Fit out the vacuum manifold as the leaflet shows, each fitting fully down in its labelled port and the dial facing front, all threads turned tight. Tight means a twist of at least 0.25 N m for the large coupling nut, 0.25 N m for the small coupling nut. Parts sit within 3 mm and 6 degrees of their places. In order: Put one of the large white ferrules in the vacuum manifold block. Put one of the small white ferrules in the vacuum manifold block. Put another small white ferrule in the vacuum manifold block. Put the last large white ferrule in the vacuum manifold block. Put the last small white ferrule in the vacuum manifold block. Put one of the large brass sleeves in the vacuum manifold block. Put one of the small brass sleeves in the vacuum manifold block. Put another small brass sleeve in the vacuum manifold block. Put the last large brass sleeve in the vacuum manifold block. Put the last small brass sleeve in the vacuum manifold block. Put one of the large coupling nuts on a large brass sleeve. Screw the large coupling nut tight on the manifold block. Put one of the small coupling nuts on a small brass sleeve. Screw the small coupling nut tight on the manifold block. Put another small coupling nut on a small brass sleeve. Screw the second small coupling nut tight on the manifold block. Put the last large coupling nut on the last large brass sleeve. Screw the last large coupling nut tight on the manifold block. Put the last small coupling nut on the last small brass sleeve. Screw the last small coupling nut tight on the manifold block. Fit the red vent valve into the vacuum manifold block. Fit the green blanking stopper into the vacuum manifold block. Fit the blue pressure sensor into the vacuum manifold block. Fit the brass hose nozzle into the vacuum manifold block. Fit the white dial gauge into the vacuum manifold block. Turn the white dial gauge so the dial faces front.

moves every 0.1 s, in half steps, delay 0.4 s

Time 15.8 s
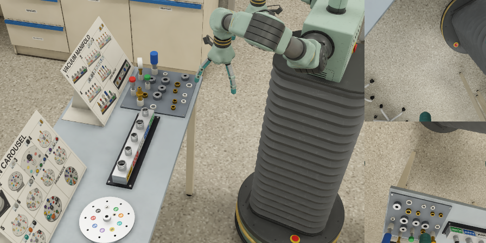C543 R572758657500600500455500411142t500418647i571541647m429541647e579724722 L534759590500600500545500589142t500582647i571459647m429459647e557672529

R504498500 L504498500
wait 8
R504498502t500501500i499500500m501500500 L502496500
R509500509500498500500t500509500i492496500m508496500 L497496490
R514502520500496500500t500512500i490494500m510494500 L491496477
R525508539500490500500t500511500i491494500m509494500 L483496460
R537514561500484500500t500508499i491495499m509495499 L478498449
R552522585500478500500t500506500i491495500m509495500 L480498451
R564526603500474500500t500505500i491495500m509495500 L485498458
R572530616500470500500t500506500i490494500m510494500 L491496475
R576532622500468500500t500507500i490494500m510494500 L497496488
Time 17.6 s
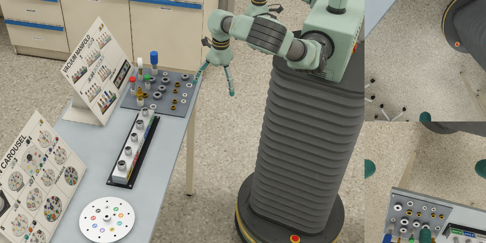C543 R574759661500600500458500409122t500431647i560535647m440535647e580724724 L531759586500600500545500589142t500582647i571459647m429459647e558673527

R575532624500468500500t500508500i490494500m510494500
R576532622500468500500t500508500i490494500m510494500
R574532622500468500500t500508500i490494500m510494500
R562526602500474498500t500508500i490494500m510494500
R542516568t500508500i489494500m511494500
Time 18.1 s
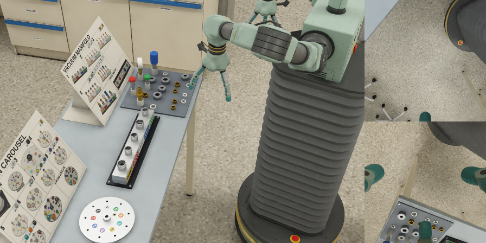C543 R585764679500600500473500404096t500440647i547527647m453527647e597728744 L528759580500600501545499589142t500582647i571459647m429459647e561676521

Rt500511500i489494500m511494500
R509500509502496500500t500512500i495497500m505497500
R502498500t500512500i495497500m505497500
Rt500512500
Rt500503499i494497498m506497498
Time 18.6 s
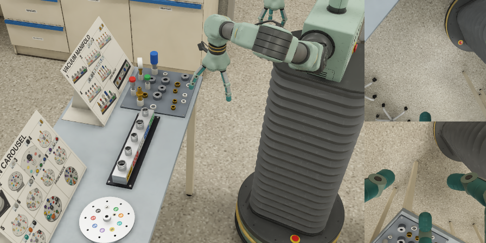C543 R598770701500600499493499400062t500453647i531518647m470518647e626731762 L529759580500600500545500589142t500582647i571459647m429459647e561676521

Rt500509497i486492494m514492494
Rt500502499i498499499m502499499
Rt500509498i493496497m507496497 L504496500
R504496500t500500502i507504503m493504503 L504494499
Rt500501500i499499500m501499500 L504494499
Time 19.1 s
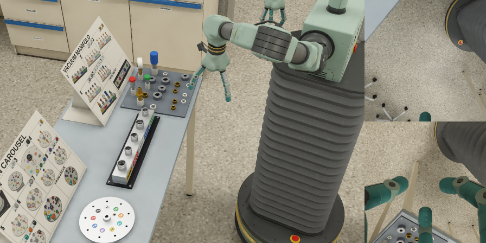C543 R598770702500600500494500400041t500469647i524514647m476514647e628730762 L528759579500600500545500589142t500582647i571459647m429459647e561676521

Rt500498502i507504503m493504503
hold
Rt500499501
hold
hold
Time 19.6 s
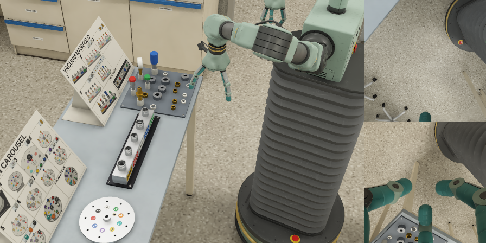C543 R598770702500600500494500400031t500474646i519511645m481511645e628730762 L528759579500600500545500589142t500582647i571459647m429459647e561676521

B501501501
B503506504
B507514510
L499500496 B512522517
R493496491500500498500 B517531523
B520539528
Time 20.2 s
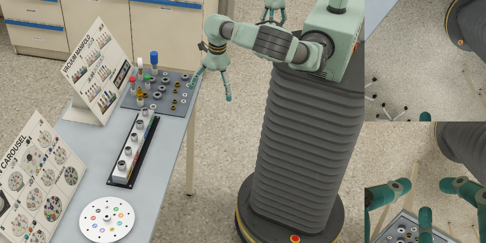C543 R598770702500600500494500400038t500473647i524514647m476514647e628730762 L529758579500600500545500589142t500582647i571459647m429459647e561676521

B523546533
B526551537
B529555541
B530559543
B530561545
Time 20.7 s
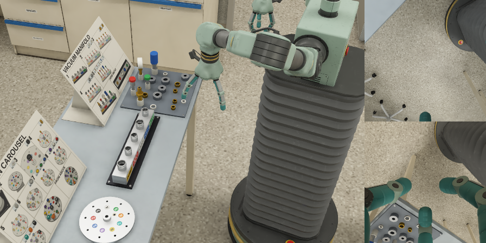C543 R581770691500600499501499400038t500473647i524514647m476514647e606730752 L520758563500600500539500592142t500582647i571459647m429459647e556676507

B531562545
B531561545
B530559543
B528556541
B526552537
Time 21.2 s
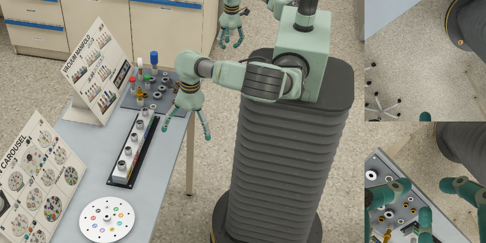C543 R544770659501600499516499401038t500473647i524514647m476514647e561730724 L504758524500600500524500597142t500582647i571459647m429459647e548676474

B523546533
B520538529
B517531524
B513523517
B508514510
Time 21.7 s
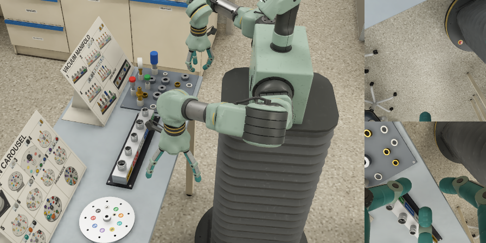C543 R513770621501600500532500405038t500473647i524514647m476514647e518730688 L494759481500600501509499600142t500582647i571459647m429459647e546676439

B503506504
hold
hold
hold
hold
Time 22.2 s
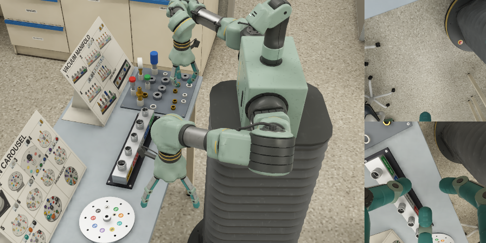C543 R499770600501600500539500408038t500473647i524514647m476514647e500730669 L491759459500600501501499600142t500582647i571459647m429459647e547676422

hold
R492502513500496500500 L500498498
R486508533500492500500t500502499i498499499m502499499
R478518564500486500500t500501500i499499500m501499500
R473526589500482500500
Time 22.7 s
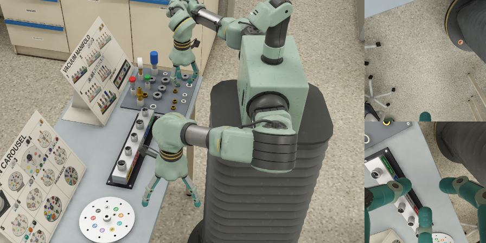C543 R500770601501600500539499408038t500473647i524514647m476514647e499730668 L492758460500600500501500600142t500582647i571459647m429459647e547676422

R478536610500476500500
R485544623500474502500
R496552629500472502500
R506558630500470502500
R517560627500470502500
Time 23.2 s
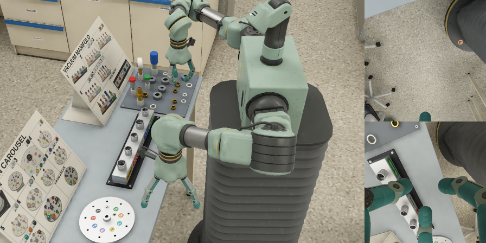C543 R496772608501600500545499411036t500474647i523513647m477513647e508730675 L492758459500600500501500600142t500582647i571459647m429459647e547676422

R525564626502470502500
R529568622502470502500
R534574619502470500500
R536578613502470500500
R539584608502470500500
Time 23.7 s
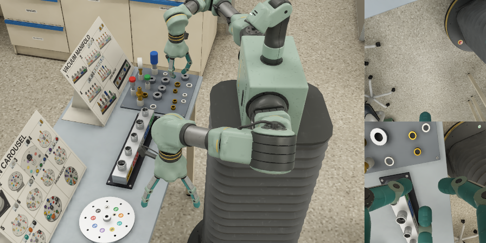C543 R494781630501600499559499419036t500474647i523513647m477513647e535731690 L492758460500600500501500600142t500582647i571459647m429459647e547676422

R540592600502470502500
R539598591500472502500
R537600577500476502500
R533596560500480502500
R525582541
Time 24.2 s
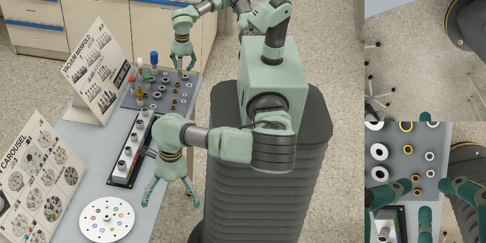C543 R501798656501600500576499435036t500474647i523513647m477513647e558729694 L492758460500600500501500600142t500582647i571459647m429459647e547676422

R517564524502494500500
R511538511
R505518505
hold
hold
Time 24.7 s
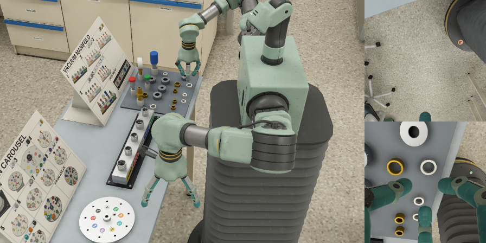C543 R507817670500600499585499448036t500474647i523513647m477513647e566728695 L492758460500600500501500600142t500582647i571459647m429459647e546676422

hold
hold
hold
R500496498
R499496496
hold
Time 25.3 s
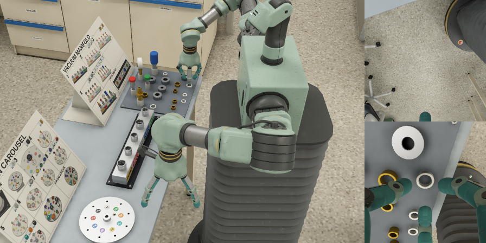C543 R508823672500600500586500448036t500474647i523513647m477513647e565729695 L492758460500600500501500600142t500582647i571459647m429459647e546676422

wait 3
R502500500
R502504500
R504510500
R504512500
R504514500
R502512500
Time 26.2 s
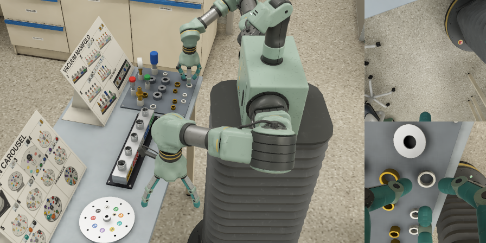C543 R508823672500600500586500448036t500474647i523513647m477513647e565729695 L492758460500600500501500600142t500582647i571459647m429459647e546676422

R502512500
R502512500
R504514500
R504514500
R504514500
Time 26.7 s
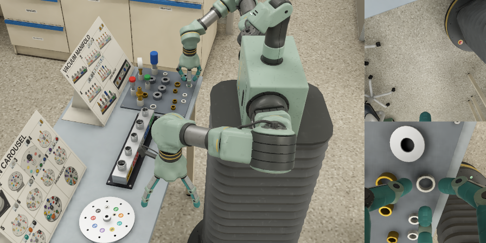C543 R508825672500600500586500448036t500474647i523513647m477513647e564730695 L492758460500600500501500600142t500582647i571459647m429459647e546676422

R502512500500500502500
R502512500
R502512500
R502512500
R502512500
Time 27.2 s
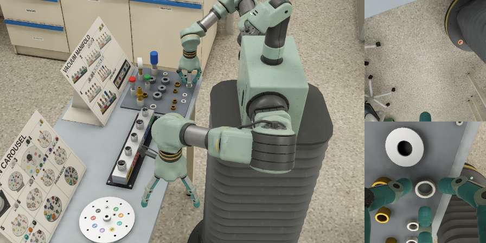C543 R508829672500600500586500448036t500474647i523513647m477513647e563730695 L492758460500600500501500600142t500582647i571459647m429459647e546676422

R502512500
R502498498
hold
hold
Ri500501500m500501500
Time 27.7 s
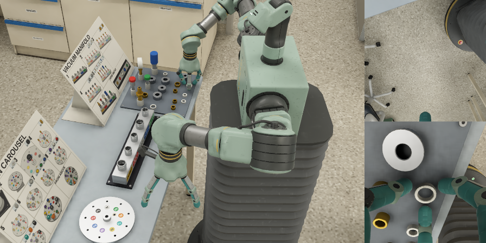C543 R508831673500600500585500448036t500474647i523513646m477513646e562731695 L492758460500600500501500600142t500582647i571459647m429459647e546676422

hold
hold
R504498500500498500500
R504500500t500504500i497498500m503498500
Rt500505500i496498500m504497500
Rt500505500
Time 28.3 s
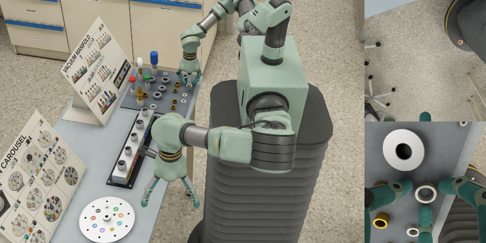C543 R508831672500600500586500448036t500474647i523513646m478513646e562731694 L492758460500600500501500600142t500582647i571459647m429459647e546676422

Rt500504500i496498500m504498500
Rt500503499i497498499m503499499
Rt500504498i496497498m504498498
Ri496498499
Rt500503499i497498499m503498499
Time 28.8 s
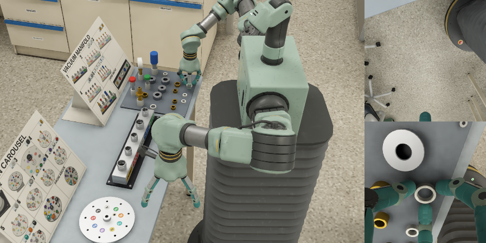C543 R508831673500600500586500449027t500479647i519511646m481511646e562731694 L492758460500600500501500600142t500582647i571459647m429459647e546676422

hold
hold
R500480498500496500500
R500458496500492500500
R497432490500484500500
R494414481500478500500
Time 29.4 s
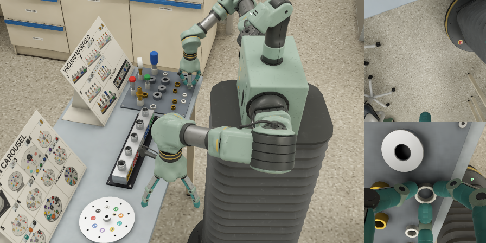C543 R509831673500600500586500449022t500481646i517510646m483510646e562731694 L492758460500600500501500600142t500582647i571459647m429459647e546676422

R488408468500474500500
R481410455500472500500
R474418436500470500500
R465430421500470500500
R459444404500468500500
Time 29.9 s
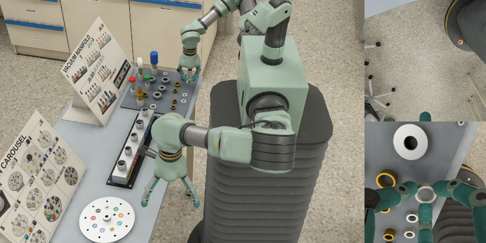C543 R508825672500600500588500453022t500481646i517510646m483510646e565729695 L492758460500600500501500600142t500582647i571459647m429459647e546676422

R453456391500464500500
R447470377500462500500
R442480368500460500500
R440488362500460500500e346550455
R439492359500460500500e342544442
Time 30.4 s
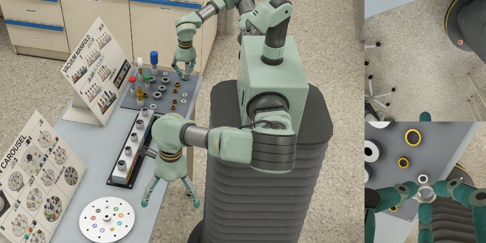C543 R503809661500600500596500472022t500481646i517510646m483510646e560730694 L492758460500600500501500600142t500582647i571459647m429459647e546676422

R439496359500458500500e342538428
R439496359500458500500e345530417
R441498360500458500500
R441498360500458500500
R441498360500460500500
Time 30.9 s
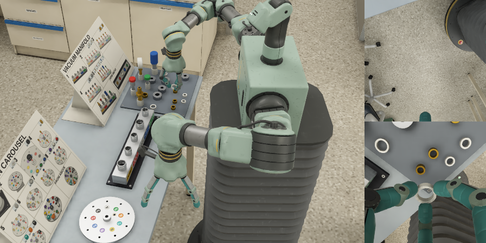C543 R490804634500600500600500500022t500481646i517510646m483510646e534739689 L492758460500600500501500600142t500582647i571459647m429459647e546676422

R439496359500460502500
R440498362500460502500
R438496361498458502500
R440498362498458500500
R440496362498458502500
